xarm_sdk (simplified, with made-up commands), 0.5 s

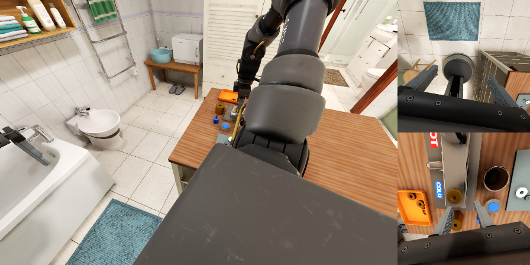R 237 -706 113, 4 -10 -99, -39 91 -11, 46. L 457 10 285, 0 0 -100, 0 -100 0, 110. Base. Head -59 46. Camera 92 -69 543, 36 -60 -72, -86 -52 0
right.set_servo_cartesian([237.1, -705.7, 112.6, -173.7, -0.3, -157.0])
right.set_gripper_position(356)
left.set_servo_cartesian([457.0, 9.9, 284.8, -179.9, 0.1, 0.0])
left.set_gripper_position(850)
base.move(0.0, 0.0, 0.0)
head.move(-58.9, 45.9)

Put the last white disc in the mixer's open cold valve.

right.set_servo_cartesian([205.9, -580.9, 91.4, -178.8, -0.1, -149.4])
left.set_servo_cartesian([457.1, 9.7, 284.8, -180.0, 0.1, 0.0])
